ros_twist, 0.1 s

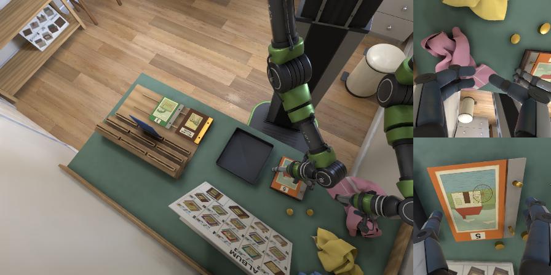R 423 66 31, 0 1 -100, 8 100 1, 126, tips 0 -81 142, 12 81 143, -12 81 143. L 480 260 121, 0 0 -100, -8 -100 0, 21, tips 0 19 129, 12 -19 131, -12 -19 130. Base. Camera 677 -95 1011, -29 -23 -93, -36 92 -12

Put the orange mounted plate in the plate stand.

right_twist: {linear: {x: 0.000, y: 0.000, z: 0.000}, angular: {x: 0.00, y: 0.00, z: 0.00}}
right_gripper: {position: 0.125}
right_thumb: {thumb_x: 0.000, thumb_y: 0.030, thumb_z: 0.000}
right_index: {index_x: 0.000, index_y: -0.040, index_z: 0.000}
right_middle: {middle_x: 0.000, middle_y: -0.030, middle_z: 0.000}
left_twist: {linear: {x: 0.000, y: 0.000, z: 0.000}, angular: {x: 0.00, y: 0.00, z: 0.00}}
left_gripper: {position: 0.021}
left_thumb: {thumb_x: 0.000, thumb_y: 0.000, thumb_z: 0.000}
left_index: {index_x: 0.000, index_y: 0.000, index_z: 0.000}
left_middle: {middle_x: 0.000, middle_y: 0.000, middle_z: 0.000}
cmd_vel: {linear: {x: 0.000, y: 0.000}, angular: {z: 0.00}}
